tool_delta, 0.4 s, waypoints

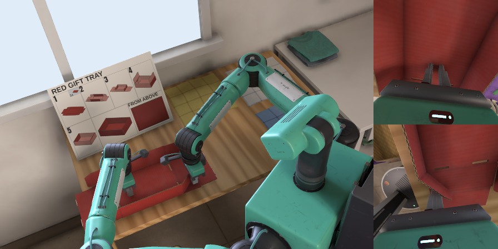R -90 1249 912, 0 100 -1, -40 1 92, 0. L -327 1265 892, 0 100 0, 41 0 -91, 15. Base. Camera 2040, -7 72 69, 100 9 0

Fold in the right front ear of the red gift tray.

R530529501500500500500 L499500511500500500499 B501500500
